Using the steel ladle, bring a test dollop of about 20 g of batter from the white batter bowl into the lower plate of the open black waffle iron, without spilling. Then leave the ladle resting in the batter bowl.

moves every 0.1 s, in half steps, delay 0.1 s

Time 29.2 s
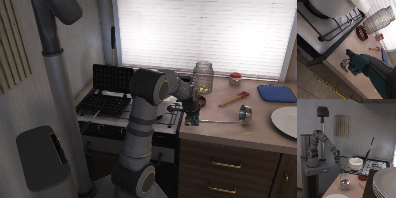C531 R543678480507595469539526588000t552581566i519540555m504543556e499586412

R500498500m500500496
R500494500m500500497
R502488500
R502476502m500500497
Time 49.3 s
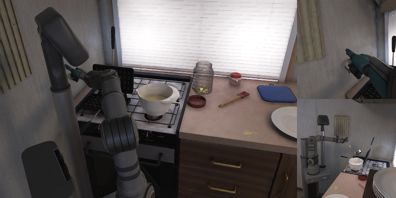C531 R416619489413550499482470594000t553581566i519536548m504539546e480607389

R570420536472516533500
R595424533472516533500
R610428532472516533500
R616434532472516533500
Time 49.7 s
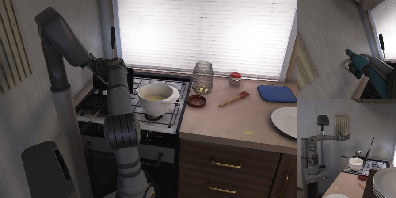C531 R423607494406535500494483598000t553581566i519536548m504539546e481606392

R620438533473516531500
R621442535475516529500
R623448537475514529500
R625452538475514529500
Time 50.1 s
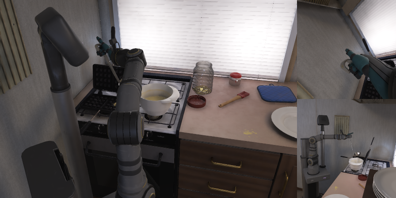C531 R441596500402517505504499600000t553581566i519536548m504539546e484606395

R627456538476514527500
R626460540477514528500
R626464540477514528500
R626468540477512528500
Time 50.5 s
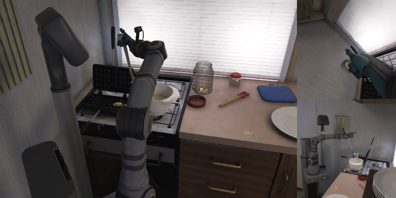C531 R464587507401500512512517598000t553581566i519536548m504539546e489607402

R621474537480512524500
R596482529484510519500
R564488518489506512500
R533492509494504507500i500503498
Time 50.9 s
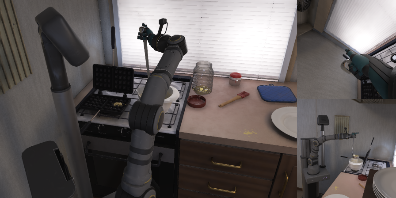C531 R483582514403488519515530594000t553581567i519537548m504539546e497610411

hold
Ri500503499
hold
hold
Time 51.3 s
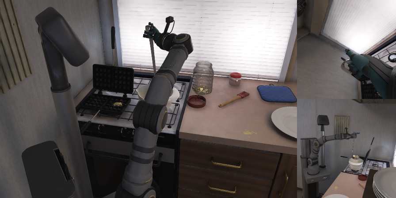C531 R487581515403486521516533593000t553581567i519538547m504539546e499611413

R500502498
R500506498502500502500
R500516498504498509500
R500526498507498514500
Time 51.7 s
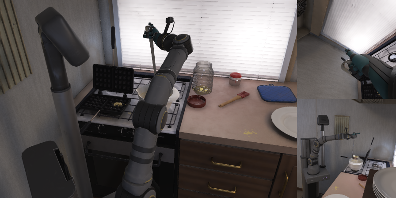C531 R487582516403486521516533593000t553581567i519538547m504539546e499611413

R502540498509500516500
R502552498507500516500
R502566498506500511500
R502574498
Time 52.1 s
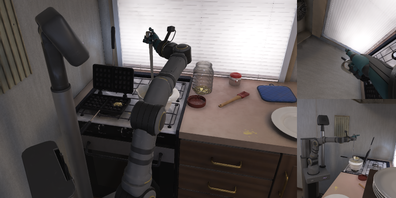C531 R487586516405477520513531594000t553581567i519538547m504539546e497610410

R503576497
R503572497
R500560498
R500548498i501503499
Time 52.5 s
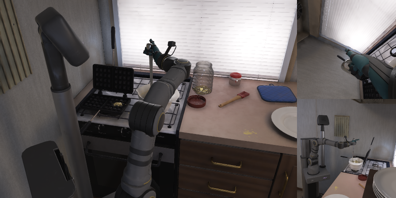C531 R487599515406473520511529595000t553581567i519538547m504539546e496609408

R500530498
R502518498
hold
hold
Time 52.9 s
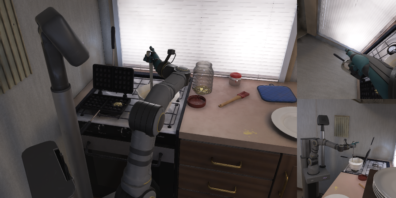C531 R487606515406473520511529595000t554581567i520538547m504539546e497609408

hold
hold
hold
R500500498
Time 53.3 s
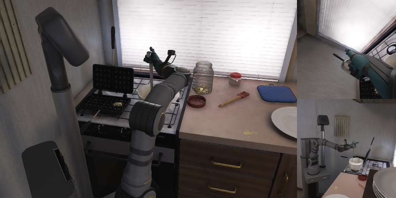C531 R487607515406473520511530595000t554581567i520538547m504539546e497609409

R500506498
R500510498
R502512498
R502514498
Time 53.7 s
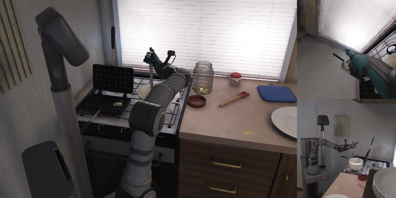C531 R487607515406473520511530595000t554581567i520538547m504539546e497609409

R502514498
R502512498
R502496500
hold
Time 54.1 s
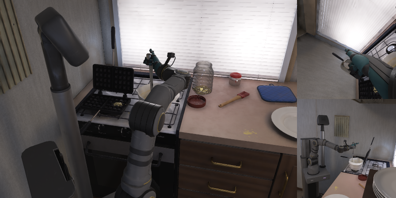C531 R487609515406474520512529595000t554581567i520538547m504539546e497609409

R504494501
Ri500503499
hold
R502498498
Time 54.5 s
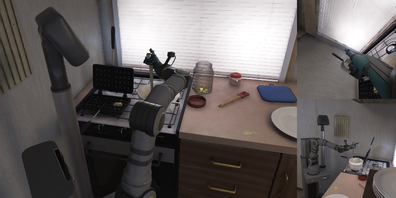C531 R487609515406474520511530595000t554581567i520539547m504539546e497609409

hold
R502496498
R502486498
R502468498
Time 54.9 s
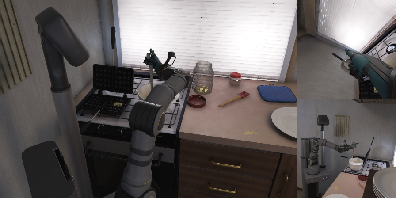C531 R487609515406473520511530595000t554581567i519539547m504539546e497609409

R502432498500500500500
R502398498
R502374498
R502372498
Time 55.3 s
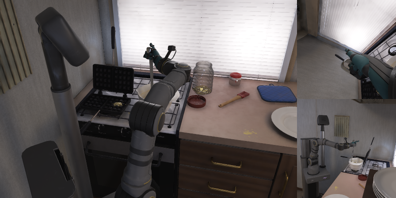C531 R487600516406473520511530595000t554581567i519539547m504539546e497609409

R502392498
R503422497
R503456497
hold
